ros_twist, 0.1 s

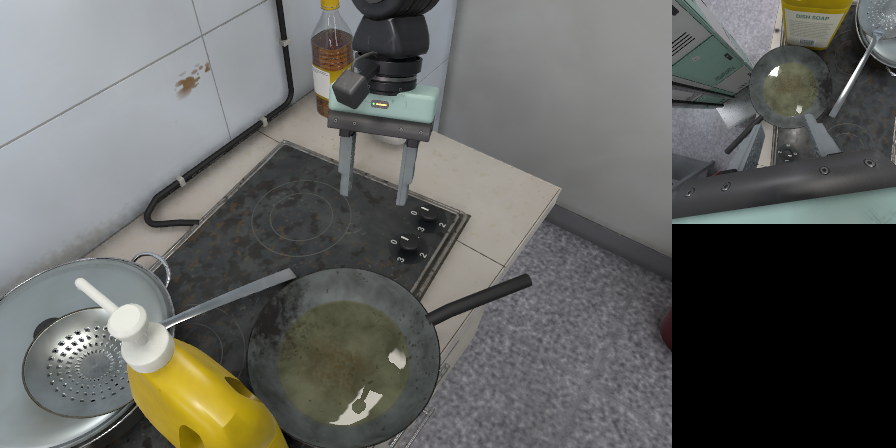R 516 346 278, -34 14 -93, 36 93 0, 57. Camera 130 408 686, 64 -2 -77, -9 -99 -5

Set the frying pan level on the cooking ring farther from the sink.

twist: {linear: {x: -0.062, y: -0.121, z: -0.179}, angular: {x: 0.41, y: 0.62, z: -1.06}}
gripper: {position: 0.051}
